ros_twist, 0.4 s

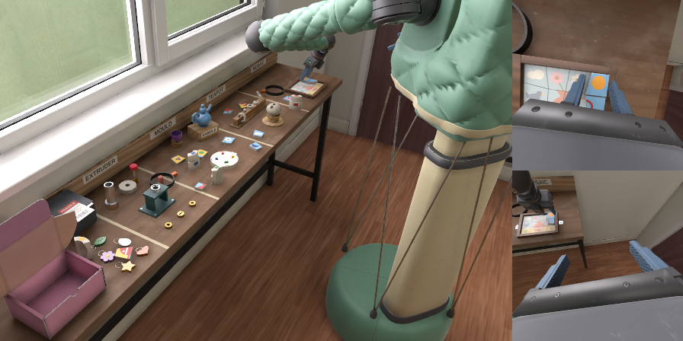R 659 -285 233, 74 34 -59, 56 -79 24, 110. L 829 70 39, 34 22 -92, 56 -83 1, 43. Base. Camera -1007 1116 927, 75 -33 -57, -38 -93 4

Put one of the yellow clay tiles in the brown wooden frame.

right_twist: {linear: {x: -0.001, y: 0.002, z: 0.001}, angular: {x: 0.00, y: 0.00, z: 0.00}}
right_gripper: {position: 0.110}
left_twist: {linear: {x: -0.103, y: 0.135, z: 0.049}, angular: {x: -0.05, y: -0.03, z: -0.02}}
left_gripper: {position: 0.053}
cmd_vel: {linear: {x: 0.000, y: 0.000}, angular: {z: 0.000}}
